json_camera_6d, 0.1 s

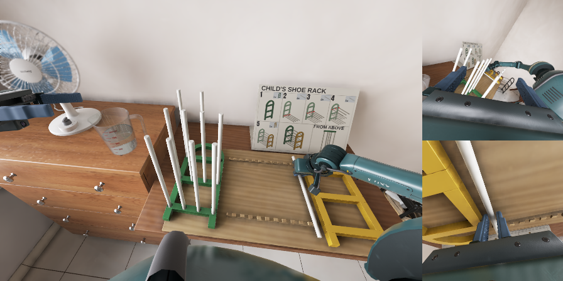R 354 131 671, 5 39 92, -99 -8 9, 17. L -301 -75 338, 97 -11 23, 25 41 -88, 110. Base. Camera 581, 0 -74 -67
{"right": {"position": [0.354, 0.131, 0.671], "rotation": [-0.108, 0.917, -0.384, -0.993, -0.078, 0.091], "gripper": 0.017}, "left": {"position": [-0.301, -0.075, 0.338], "rotation": [-0.005, -0.906, -0.424, 0.252, 0.409, -0.877], "gripper": 0.110}, "base": [0.000, 0.000, 0.000]}

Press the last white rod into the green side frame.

{"right": {"position": [0.355, 0.134, 0.674], "rotation": [-0.108, 0.917, -0.383, -0.993, -0.078, 0.092], "gripper": 0.017}, "left": {"position": [-0.301, -0.075, 0.338], "rotation": [-0.006, -0.906, -0.424, 0.252, 0.409, -0.877], "gripper": 0.110}, "base": [0.000, 0.000, 0.000]}
